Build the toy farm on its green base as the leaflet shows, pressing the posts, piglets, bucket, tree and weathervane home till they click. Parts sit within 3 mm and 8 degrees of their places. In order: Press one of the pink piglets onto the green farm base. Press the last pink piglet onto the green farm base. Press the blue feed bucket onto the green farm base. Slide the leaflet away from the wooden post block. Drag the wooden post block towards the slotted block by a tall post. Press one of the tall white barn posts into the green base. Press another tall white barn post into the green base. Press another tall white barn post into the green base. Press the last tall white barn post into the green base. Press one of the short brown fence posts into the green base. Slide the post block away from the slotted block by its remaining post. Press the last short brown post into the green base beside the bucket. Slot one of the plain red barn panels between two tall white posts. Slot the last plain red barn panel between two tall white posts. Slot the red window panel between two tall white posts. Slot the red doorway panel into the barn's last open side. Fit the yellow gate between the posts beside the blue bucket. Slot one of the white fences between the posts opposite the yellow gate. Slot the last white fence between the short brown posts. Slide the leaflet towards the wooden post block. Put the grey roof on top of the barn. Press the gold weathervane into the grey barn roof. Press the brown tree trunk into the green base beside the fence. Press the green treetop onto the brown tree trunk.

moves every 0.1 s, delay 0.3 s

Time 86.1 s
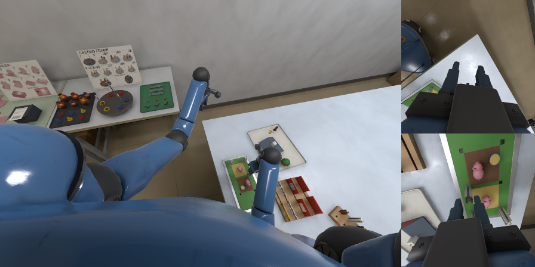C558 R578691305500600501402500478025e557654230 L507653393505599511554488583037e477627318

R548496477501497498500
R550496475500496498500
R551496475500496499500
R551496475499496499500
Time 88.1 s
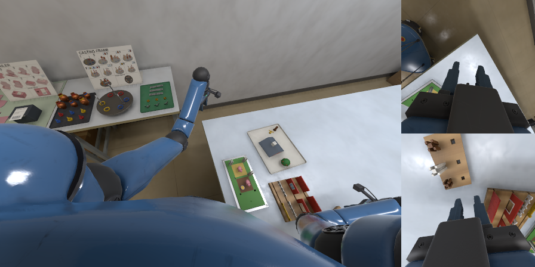C558 R680688253499600500412499453025e602642240 L507653393505599511554488583037e477627318

R511500496
hold
hold
hold
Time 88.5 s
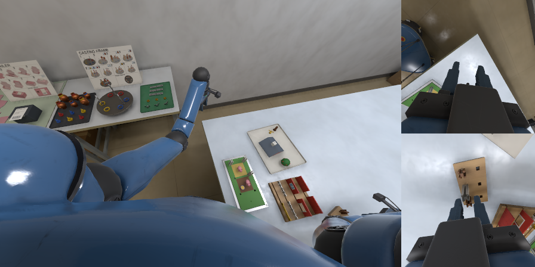C558 R695689246499600501414500450025e615633238 L507653393505599511554488583037e477627318

R500509500
R500517500
R500519500
R500517500
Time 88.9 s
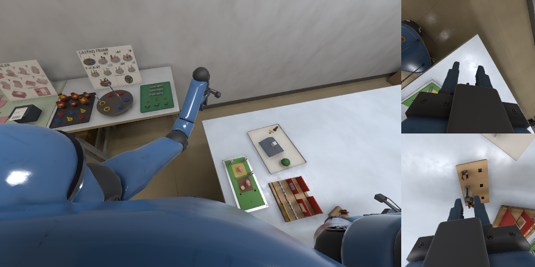C558 R696689245500600500414500449025e616632238 L508653393505599511554488583037e477627318

R500510500
R500503500
hold
R500499500500499500475
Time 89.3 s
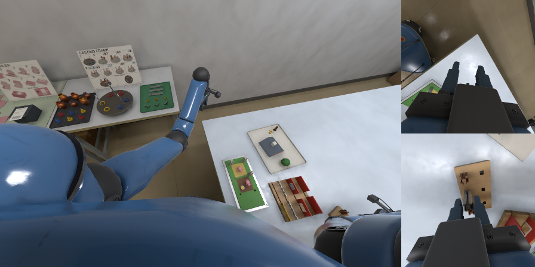C558 R696697245500600500414500449025e616632238 L507653393505599511554488583037e477627318

hold
hold
hold
hold
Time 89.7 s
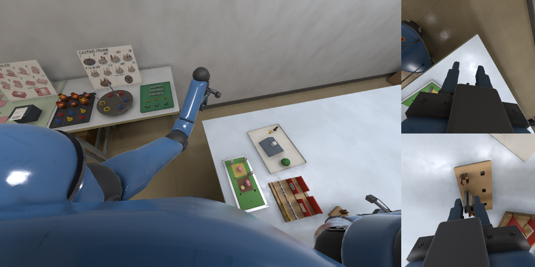C558 R696698245500600500414500449025e617632238 L507653393505599511554488583037e477627318

hold
R500491499
R498481501
R493472506500498500500
R485468513500496500500
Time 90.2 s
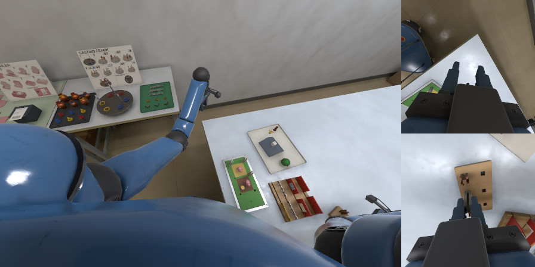C558 R696698245500600500414500449015e617632238 L507653393505599511554488583037e477627318

R475467523500493500500
R466471531500490500500
R461479536500488498500
R458487539501487496500
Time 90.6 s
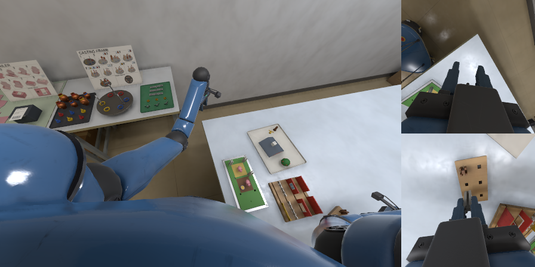C558 R693686248501600500416501446015e613635239 L507653393505599511554488583037e477627318

R456491539502487493500
R456492537503486492500
R454493536503486493500
R452495535503486494500
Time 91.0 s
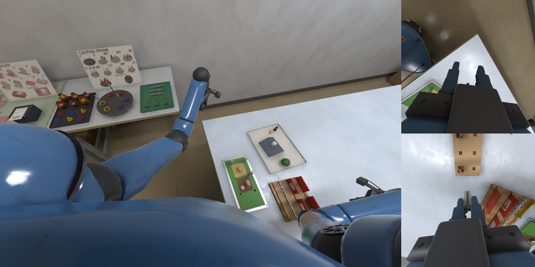C558 R677676264505600501426504432015e600643244 L507653393505599511554488584037e477627318

R450497533503486496500
R449498530502486498500
R447500527502486498500
R446501525502485498500
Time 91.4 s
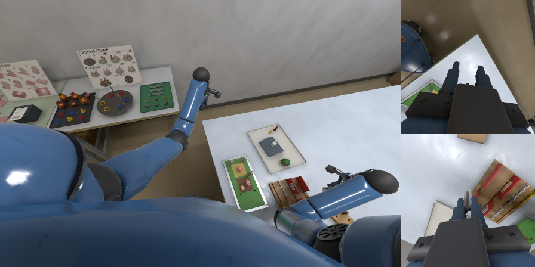C558 R656673280516598507443515419015e582650244 L507653393505599511554488583037e477627318

R444501522502485499500
R443502518502486500500
R441503514500486502500
R440504511499485503500
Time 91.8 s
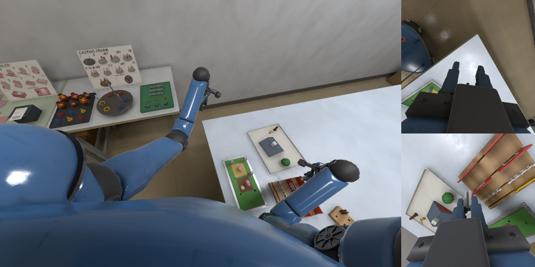C558 R630673293518597514465520408015e564653239 L507653393505599511554488584037e477627318

R440504509499485503500
R440504506499486503500
R440505504499486503500
R440507502498486504500
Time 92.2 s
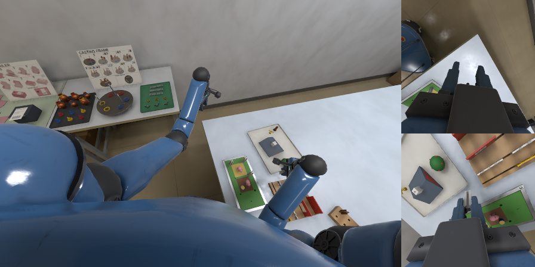C558 R608674299514598517483519403015e557654232 L508653393505599511554488583037e477627318

R442515499495487504500
R447525498493489503500
R454534497491490503500
R461538497491491503500
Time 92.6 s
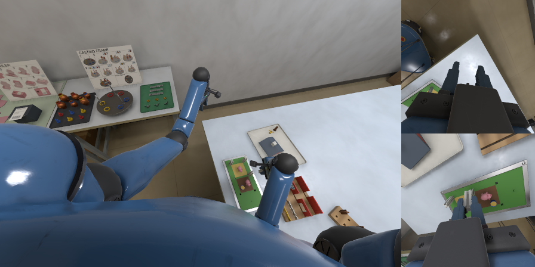C558 R581676301507598517503516401015e555653223 L508653393505599511554488583037e477627318

R471531498493494502500
R482520498495496501500
R491510499
hold
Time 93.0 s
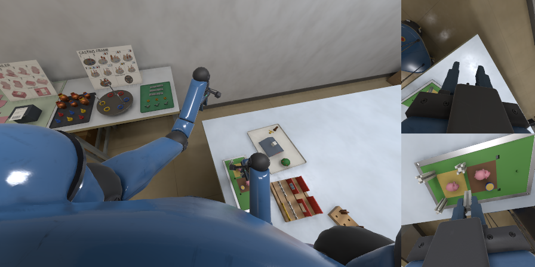C558 R561690300501600505518504402015e558653220 L507653393505599511554488583037e477627318

hold
hold
R500504500500499501500
R499508499
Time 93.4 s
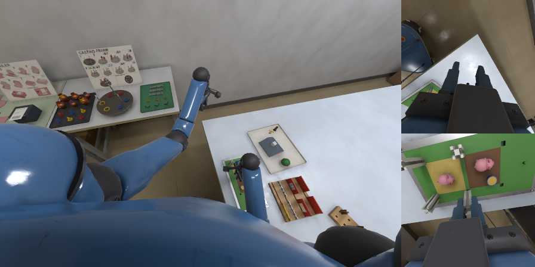C558 R556695300500600500521500402015e559653221 L507653393505599511554488583037e477627318

R499509499
R500509500
R500509500500500501500
R500508500
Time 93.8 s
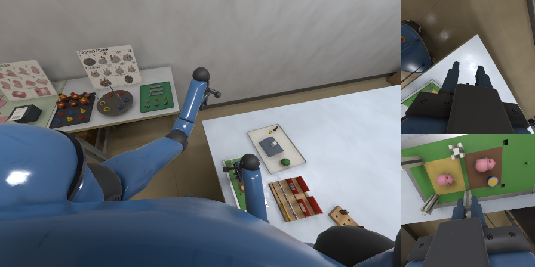C558 R555698299499600500522500403015e558653221 L507653393505599511554488583037e477627318

hold
hold
R500507500
hold
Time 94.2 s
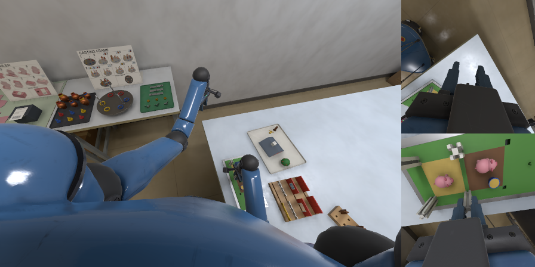C558 R556700300500600500522500403015e559653221 L508653393505599511554488583037e478627319

R500506500500500500510
R500504501
R500501501
hold
R500500501
hold
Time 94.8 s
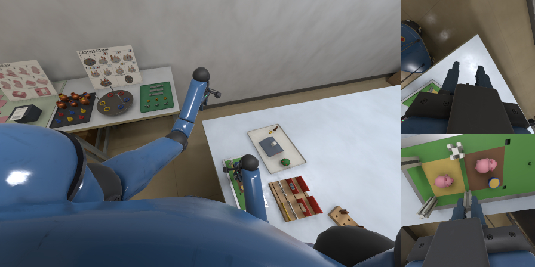C558 R556700300500600500522500403015e559653221 L508653393505599511554488583037e477627319

R500499500
hold
hold
R500491500
